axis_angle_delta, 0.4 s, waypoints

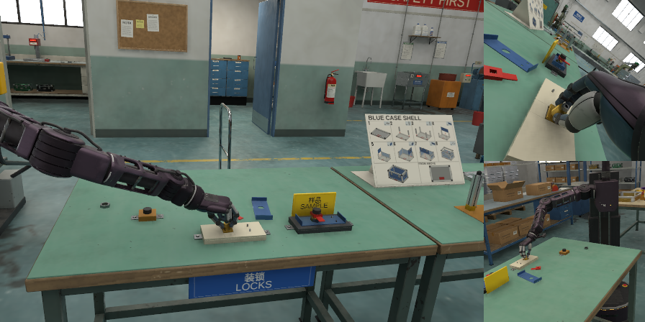R 555 -548 39, 37 -7 -93, 75 -57 34, 11, tips 12 27 104, 20 49 106, 4 51 105, -9 36 47, -18 35 43. Base. Camera -58 -1227 504, 66 69 -30, 73 -68 5

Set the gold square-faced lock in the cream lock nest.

position: 0.2 0.1 -0.3; rotation: -0.21 0.98 0.00 5.4; gripper: 0.0; thumb: 0.2 1.6 -0.6; index: -0.2 -1.1 -0.4; middle: 0.1 -0.7 -0.3; ring: 0.0 0.0 0.0; little: 0.1 -0.1 0.0
base: 0.0 0.0 0.0
